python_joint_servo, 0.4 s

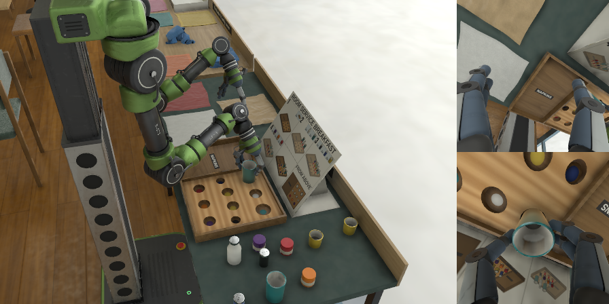R joints -36 1 100 -40 -97 -99, 441 -49 75, 0 0 -100, -61 79 0, 49, tips 0 -33 145, 12 33 146, -12 32 146. L joints 16 -1 123 40 -106 121, 447 253 192, 0 0 -100, 50 -87 0, 126, tips 0 75 145, 12 -74 147, -12 -74 147. Torso joints 701. Base. Camera 101 -1199 1135, 17 76 -63, 97 -22 -1
right.servo_j([-0.624, 0.024, 1.745, -0.704, -1.701, -1.726])
right.gripper.move(0.049)
right.move_thumb(0.000, -0.033, 0.145)
right.move_index(0.012, 0.033, 0.146)
right.move_middle(-0.012, 0.032, 0.146)
left.servo_j([0.273, -0.014, 2.143, 0.704, -1.846, 2.117])
left.gripper.move(0.126)
left.move_thumb(0.000, 0.075, 0.145)
left.move_index(0.012, -0.074, 0.147)
left.move_middle(-0.012, -0.074, 0.147)
torso.move(0.701)
base.move(0.000, 0.000, 0.000)

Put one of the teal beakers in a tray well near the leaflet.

right.gripper.move(0.066)
right.move_thumb(0.000, -0.043, 0.145)
right.move_index(0.012, 0.042, 0.146)
right.move_middle(-0.012, 0.042, 0.146)
